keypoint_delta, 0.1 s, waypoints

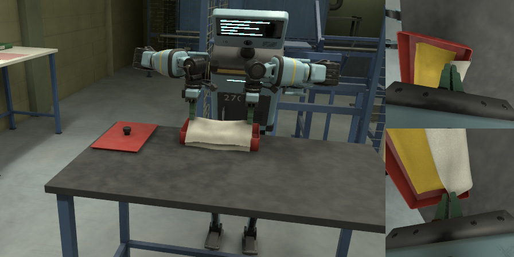R 14 468 1442, -2 100 -1, -16 -1 -99, 7. L 246 466 1405, 0 100 -1, -16 -1 -99, 3. Base. Camera 578, 1 34 94, 100 -4 0

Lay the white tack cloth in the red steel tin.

R505512524498499497499500506 L504512524501500506500500497 B500500500
